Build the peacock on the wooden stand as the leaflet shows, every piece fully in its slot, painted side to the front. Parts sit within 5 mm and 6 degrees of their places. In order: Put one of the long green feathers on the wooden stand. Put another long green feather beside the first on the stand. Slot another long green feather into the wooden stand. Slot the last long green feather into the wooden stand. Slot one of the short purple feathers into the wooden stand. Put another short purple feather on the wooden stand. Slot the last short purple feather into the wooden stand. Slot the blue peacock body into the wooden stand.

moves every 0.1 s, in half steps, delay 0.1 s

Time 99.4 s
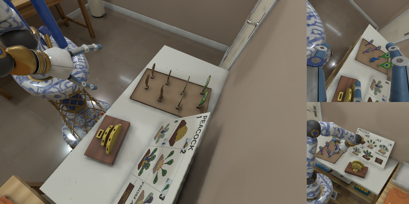C558 R441589343535567565591491461142t500418647i571541647m429541647e378508360

hold
R500498500t500506500i495497500m505497500
R500494500t500512500i490494500m510494500
Rt500511500i490494500m510494500
Rt500509499i491495499m509495499
Rt500506500i491495500m509495500
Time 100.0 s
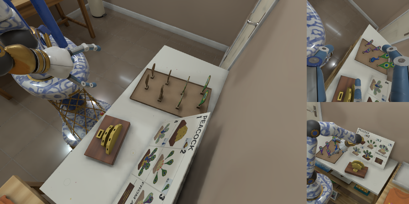C558 R441589343535567565591491461123t500430647i560535647m440535647e378507360

Rt500505500i490495500m510495500
Rt500506500i490494500m510494500
R500498500t500507500i490494500m510494500
R500488500t500508500i490494500m510494500e500490500
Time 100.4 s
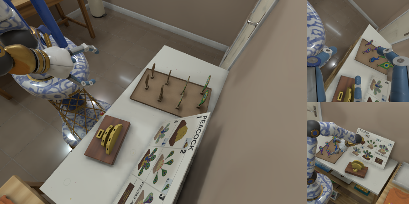C558 R441589343535567565591491461103t500437647i550529647m450529647e378507360

R500472500t500508500i490494500m510494500e500472500
R500460500t500508500i490494500m510494500e500460500
R500456500t500508500i490494500m510494500e500458500
R500460500t500508500i490494500m510494500e500460500
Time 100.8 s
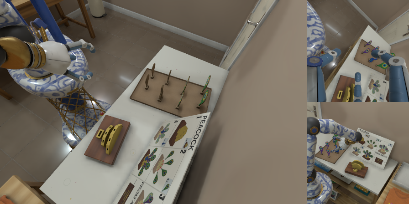C558 R441582343535567565591491461075t500448647i537521647m463521647e378500360

R500472500t500511500i495497500m505497500e500466498
R500488500t500512500i496498500m504498500
Rt500512500
Rt500504499i492495498m508495498
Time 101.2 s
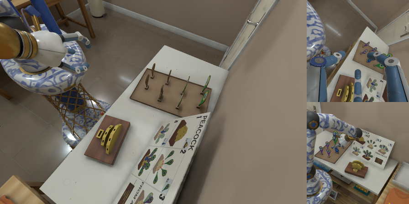C558 R441577343535567565591491461055t500461647i529517647m471517647e378496360

Rt500513496i480488492m520488492
Rt500502499i498499499m502499499
Rt500501501i507504502m493504502
B500504502
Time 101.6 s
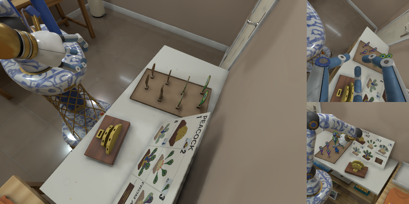C558 R441577343535567565591491461033t500470645i519511644m481511644e378496360

Rt500499501 B500510504
B501516507
B501522510
B501528513
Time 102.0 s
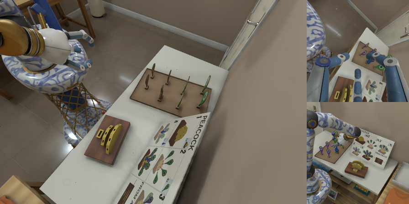C558 R446577348534567566592491462048t500468646i528516646m472516646e384496365

B500533515
B500538517
B501542519
B501546521
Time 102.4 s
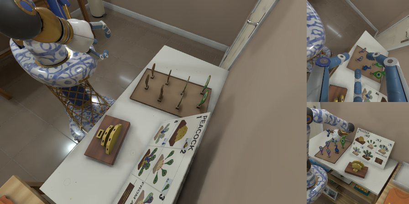C558 R459577363531567567594491467048t500468646i528516646m472516646e397496377

B501549522
B501552523
B501553524
B501554524
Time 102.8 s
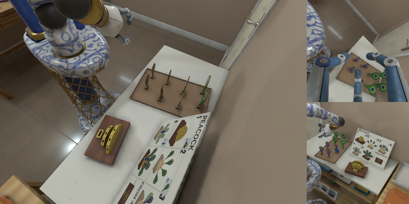C558 R476577385526567569596491473048t500468646i528516646m472516646e414496396

B500553524
B500552523
B501551523
B501548522
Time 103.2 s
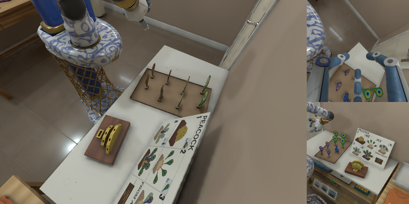C558 R491577407521567571597491479048t500468646i528516646m472516646e426496411

B501545520
B501541518
B501536516
B501532514
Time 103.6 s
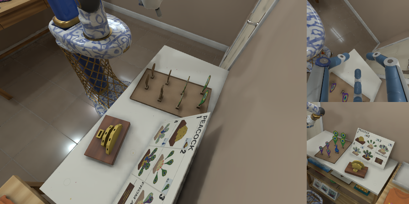C558 R505577432516567572599491486048t500468646i528516646m472516646e441496432

B500526512
B500520509
B501514506
B501507503
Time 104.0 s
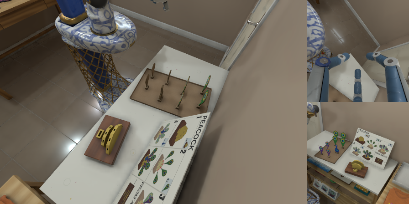C558 R511577444514567573599491489048t500468646i528516646m472516646e446496441

hold
hold
hold
hold
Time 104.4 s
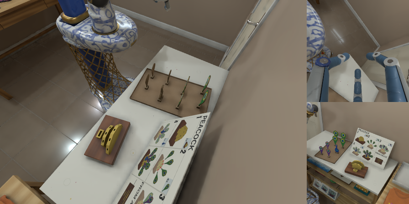C558 R512577445514567573599491490048t500468646i528516646m472516646e447496442

R500500498
R504504491496496501500
R513512478489490502500
R524522462483482505500
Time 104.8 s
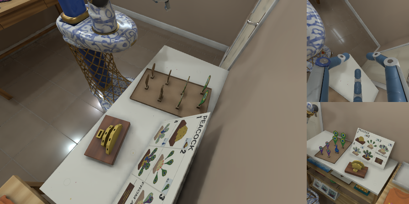C558 R512578443512569571599491492048t500468646i528516646m472516646e449496440

R534530446474476507500
R545538432468472508500
R558546418460468506500
R571552405454464507500
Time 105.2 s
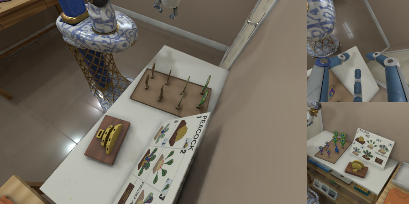C558 R520585430495582557599496513048t500468646i528516647m472516646e463503432

R584554399449464508500
R597554398443464507500
R605550399440462504500
R609542406440464502500
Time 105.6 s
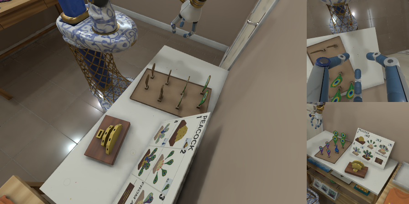C558 R539597406479596519591512539048t500468646i528516647m472516646e484518428

R609534419443468500500
R604526432445470499500e572580519
R597516449447474497500e559574521
R583510462454478496500e546564524
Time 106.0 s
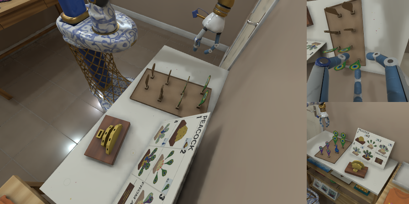C558 R562604388479595475580531551048t500468646i528516647m472516646e501536431

R567504475462482496500e534552523
R550500484470486496500
R532498492480490496500
R515500497
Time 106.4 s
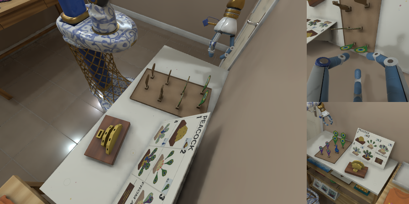C558 R576604383485586451574543551048t500468646i528516647m472516646e507546434

hold
hold
hold
R500506498
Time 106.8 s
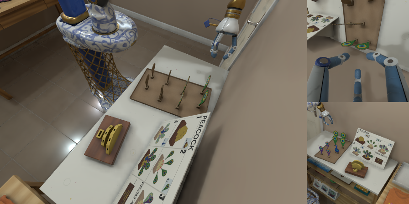C558 R577604382486585449574543551048t500468646i528516647m472516646e507546435

R500518498
R499534496
R497546495
R493548492
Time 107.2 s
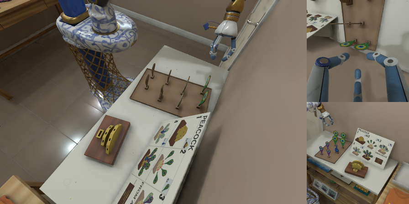C558 R577610382486585449574543551048t500468646i528516647m472516646e508548434

R494542491498500500500
R495528493
R497514495500500500500
R499504496
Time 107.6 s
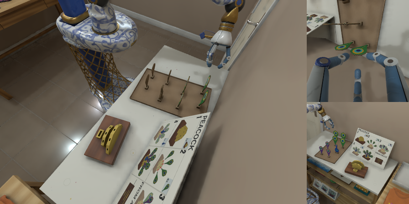C558 R576618380486584448574544551048t500468646i528516647m472516646e508548434

hold
hold
R500500502
hold
hold
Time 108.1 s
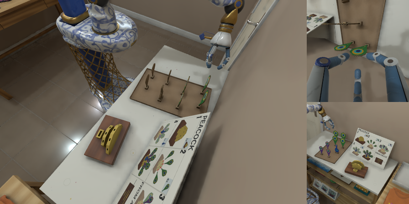C558 R576618380486584448574543551048t500468646i528516647m472516646e508549434

R498510491t500502500i498499500m502499500
R497524483t500505500i496498500m504498500
R495534476500502500500i496498500m504498500
R495538474t500505500i496498500m504498500
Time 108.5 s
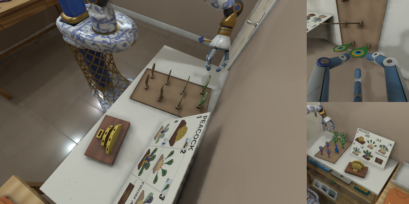C558 R575622378486584448574544551043t500471646i526515647m474515647e508550433

R496540473t500505500i496498500m504498500
R495538474t500505500i496498500m504498500
R498530481t500505500i496498500m504498500
R501520486t500505500i496497500m504498500
